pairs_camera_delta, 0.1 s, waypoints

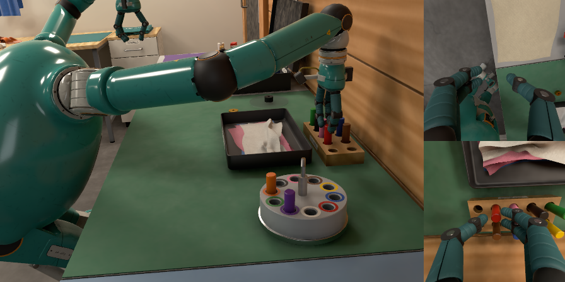R 278 -42 918, 7 91 40, -4 -40 91, 22, tips 0 -20 146, 12 19 147, -12 19 147. L -289 -382 1417, 8 91 41, 98 0 -18, 42, tips 0 30 146, 12 -29 147, -12 -29 146. Base. Camera 433, -7 -91 -40

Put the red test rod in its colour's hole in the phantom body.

R: position x=+1 y=+10 z=+5 grip=+1 thumb thumb_x=+0 thumb_y=+1 thumb_z=+0 index index_x=+0 index_y=+0 index_z=+0 middle middle_x=+0 middle_y=+0 middle_z=+0 | L: position x=+0 y=+0 z=+0 grip=+1 thumb thumb_x=+0 thumb_y=+0 thumb_z=+0 index index_x=+0 index_y=+1 index_z=+0 | base forward=+0 left=+0 turn_left=+0.0
